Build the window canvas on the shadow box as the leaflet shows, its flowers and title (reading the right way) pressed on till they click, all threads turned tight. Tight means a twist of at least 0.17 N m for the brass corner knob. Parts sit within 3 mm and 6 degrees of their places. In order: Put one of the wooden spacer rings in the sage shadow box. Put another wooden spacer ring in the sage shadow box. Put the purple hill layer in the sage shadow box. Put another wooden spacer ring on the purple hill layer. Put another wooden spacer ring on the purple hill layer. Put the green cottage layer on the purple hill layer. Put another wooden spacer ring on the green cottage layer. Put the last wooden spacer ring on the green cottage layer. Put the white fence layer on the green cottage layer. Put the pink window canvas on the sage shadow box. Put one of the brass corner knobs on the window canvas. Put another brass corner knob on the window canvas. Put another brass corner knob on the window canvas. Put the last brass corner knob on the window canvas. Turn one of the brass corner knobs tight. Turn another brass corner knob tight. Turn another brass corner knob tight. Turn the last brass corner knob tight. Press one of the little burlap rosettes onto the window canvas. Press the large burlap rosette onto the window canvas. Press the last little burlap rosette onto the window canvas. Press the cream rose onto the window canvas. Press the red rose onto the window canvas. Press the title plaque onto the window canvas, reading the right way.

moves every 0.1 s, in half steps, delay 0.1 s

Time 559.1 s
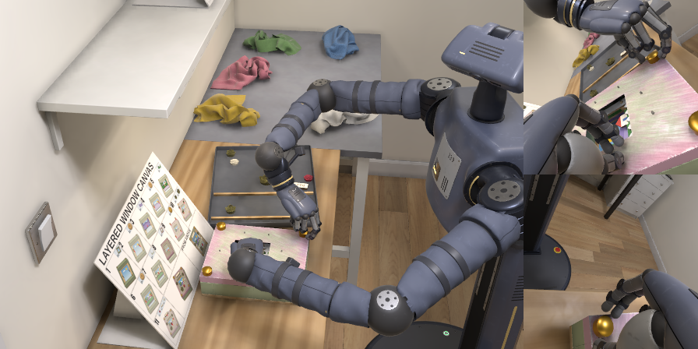C536 R525770558500600499580499441032t515523625i524570625m506570625r490540566l478539559e541716640 L493770522500596526498526404002t515461625i524444625m506444625r490460567l478461560e557727449

R496506500502402500500e472490416
R496506500502414500500
R494504500502448500500
R496504500502480500500
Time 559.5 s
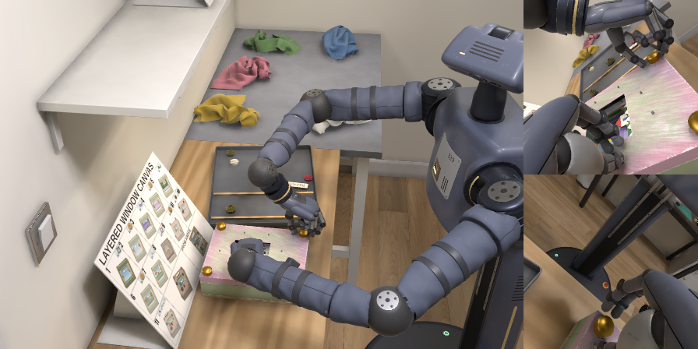C536 R525771558501600499600499503032t515523625i524570625m506570625r490540566l478539559e535715623 L493770522500596526498526404002t515461624i524444625m506444625r490460567l478461560e557727449

Lt498520502
R496502500
Rt500505500i500496500m500495500
Rt500506500i500495500
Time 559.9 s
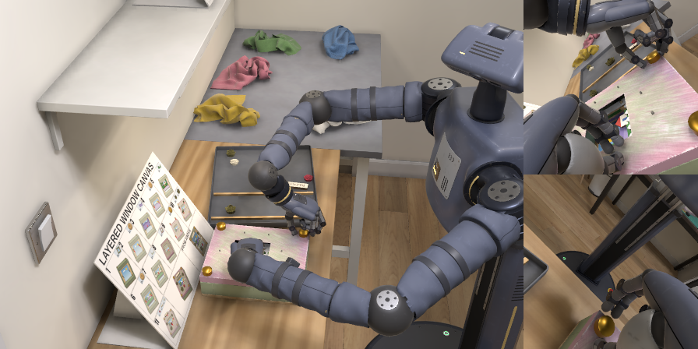C536 R525771558500600500600500507032t515523625i524570625m506570626r490540566l478539559e534715621 L493770522500596526498526404003t515462623i524444625m506444625r490460567l478461560e557727449

R496502500t500506500i500495500m500494500
R496502500500502500500t500505500i500495500m500495500
R496502500500504500500t501503499i500499500m500498499l501500500
R498502500500504500500t501507498i500498499m500497498r500500498l501500498
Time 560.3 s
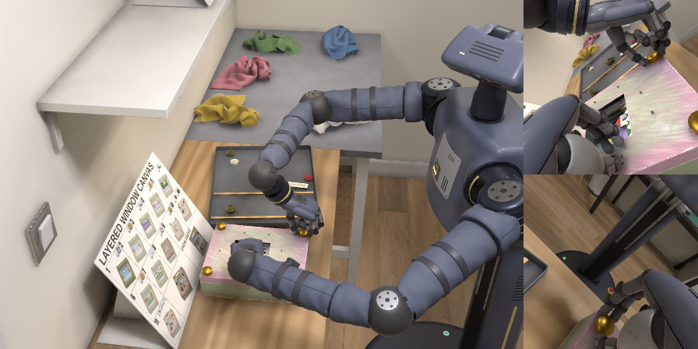C536 R524771558500600500600500506020t515529625i524564626m507564626r490540566l478539559e534714621 L493770522500596526498526404003t515462623i524444625m506444625r490460567l478461560e557727449

R496502500500510500500t501512496i499496498m500496497r500500497 Lt499518504
R496502500500536498500l501500497
R496502500500566498500i499495499m499495499r500500497e514504553
R498502502500584500500r500500497l501500498
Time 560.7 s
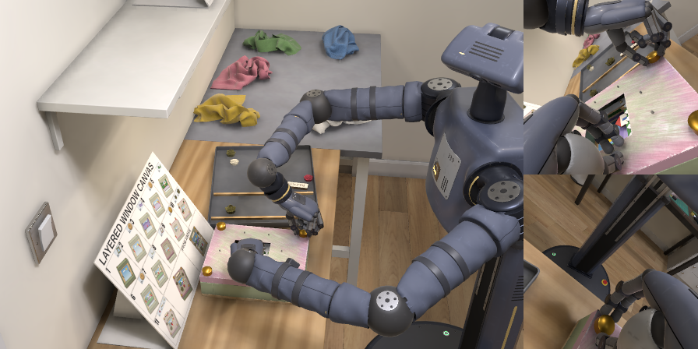C536 R524771558500600500599500487018t514530624i523564625m507564624r490540563l479539557e535715624 L493770522500596527498527404002t516461623i524444625m506444625r490460567l478461560e557727449

R498500500500592500500l500500498 Lt498519504
R496502500498594500500t502511497m500495498r500500497l500500498e534500585
R496502500498594500500
R496502500500592500500t503511497r500501497l500501498
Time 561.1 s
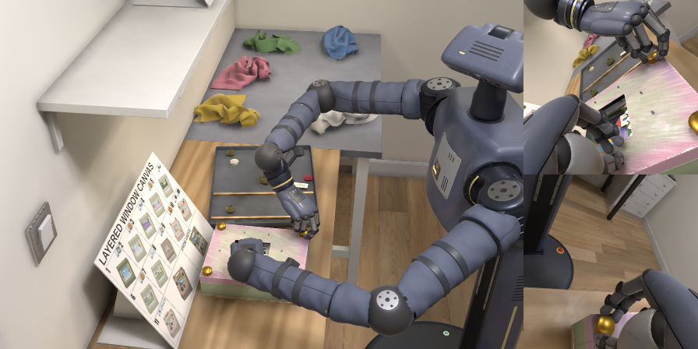C536 R524771558500600500569500428018t514530624i523564625m506563625r490540560l479540554e540716639 L493770522500596526498526404003t515461624i524444625m506444625r490460567l478461560e557727449

R496502500500590500500e535484565
R496502500498584500500
R496502500498578500500r500501498l500501498
R496500500498570500500
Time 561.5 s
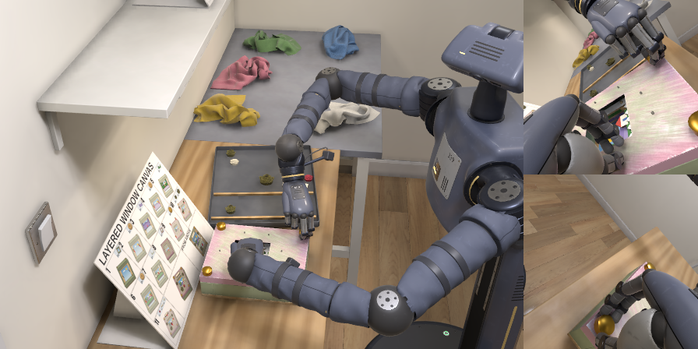C536 R524771558500600500513500401018t515530624i523564625m506563625r490541558l478541552e548713653 L493770522500596526498526404003t515461624i524444625m506444625r490460567l478461560e557727449

R496502498500562500500
R496502498500558500500i499494498r500502499
R496502500500558498500
R496502500500560498500
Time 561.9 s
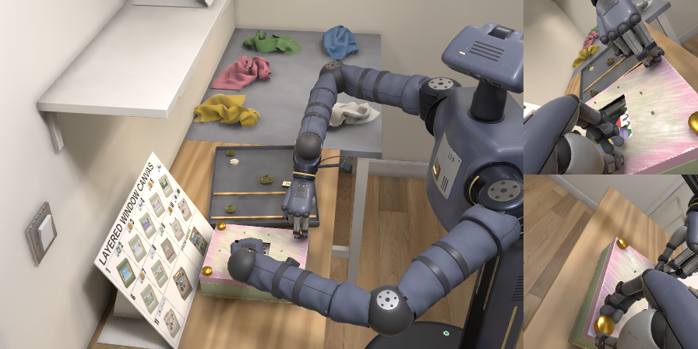C536 R525771558500600500468500405018t515530624i523564625m506563625r490542556l478541551e551711657 L493770522500596526498526404003t515462624i524444625m506444625r490460567l478461560e557727449

R494502498500564500500
R494502498500570500500 Lt498519503
R494500498500574500500e482522471
R494500498500576500500
